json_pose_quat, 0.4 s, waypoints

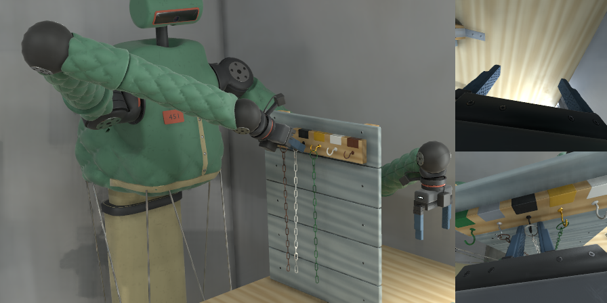R 600 40 1246, 0 85 -53, 100 0 0, 24. L 809 353 981, 0 0 -100, 0 100 0, 110. Camera 2022 -1321 1708, -76 61 -23, 63 77 -5
{"right": {"position": [0.600, 0.040, 1.246], "rotation": [0.344, -0.617, -0.618, -0.344], "gripper": 0.024}, "left": {"position": [0.809, 0.353, 0.981], "rotation": [0.001, 0.000, -1.000, -0.001], "gripper": 0.110}}

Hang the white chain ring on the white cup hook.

{"right": {"position": [0.601, 0.039, 1.256], "rotation": [0.247, -0.662, -0.663, -0.248], "gripper": 0.019}, "left": {"position": [0.809, 0.353, 0.980]}}
